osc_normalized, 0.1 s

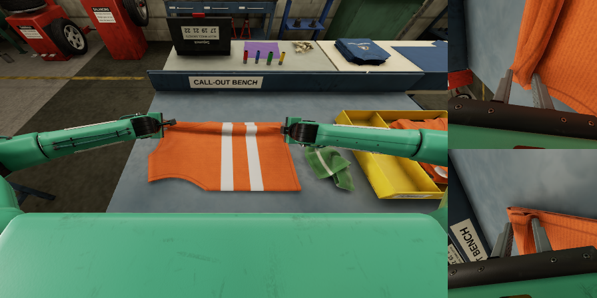R 617 -292 841, 71 0 -70, -70 1 -71, 30. L 645 300 839, 71 1 -70, -70 1 -71, 30. Base. Head 0 56. Camera 126 0 1394, 56 0 -83, 0 -100 0

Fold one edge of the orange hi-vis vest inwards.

[-0.005, 0.001, 0.001, -0.006, 0.037, 0.004, 0.45, -0.004, 0.000, 0.005, 0.001, 0.034, -0.001, 0.45, 0.000, 0.000, 0.000, 0.000, 0.000]
